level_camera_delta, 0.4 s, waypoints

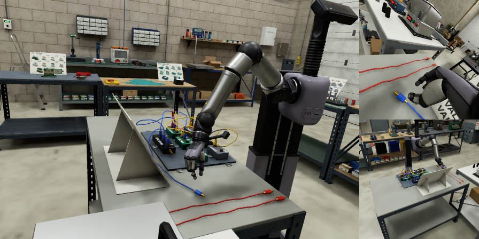R 99 425 771, 20 97 -17, -65 0 -76, 11, tips 13 23 104, 13 56 105, 6 36 62, -8 33 56. Base. Camera 503, 2 29 96, 100 -8 0

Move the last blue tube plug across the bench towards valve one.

R506565502500502500500t500500500i500500500m500500500r500500500 B500500500
